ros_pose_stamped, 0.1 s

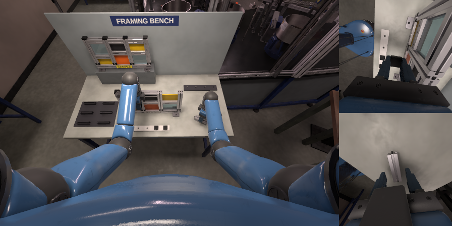R 556 -235 61, 0 0 -100, 85 -52 0, 54. L 564 180 197, -1 0 -100, 100 0 -1, 29. Base. Camera 97 -1 909, 50 0 -86, -1 -100 0
right_pose: {position: {x: 0.5562, y: -0.2348, z: 0.0607}, orientation: {x: 0.873, y: 0.488, z: -0.001, w: 0.001}}
right_gripper: {position: 0.0541}
left_pose: {position: {x: 0.5637, y: 0.1795, z: 0.1967}, orientation: {x: -0.706, y: -0.709, z: 0.002, w: 0.002}}
left_gripper: {position: 0.0288}
base: {forward: 0.0000, left: 0.0000, turn_left: 0.000}

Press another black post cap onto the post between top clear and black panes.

right_pose: {position: {x: 0.5564, y: -0.2348, z: 0.0494}, orientation: {x: 0.873, y: 0.488, z: -0.001, w: 0.001}}
left_pose: {position: {x: 0.5636, y: 0.1796, z: 0.1967}, orientation: {x: -0.706, y: -0.709, z: 0.002, w: 0.002}}
left_gripper: {position: 0.0184}
base: {forward: -0.0002, left: 0.0000, turn_left: 0.000}
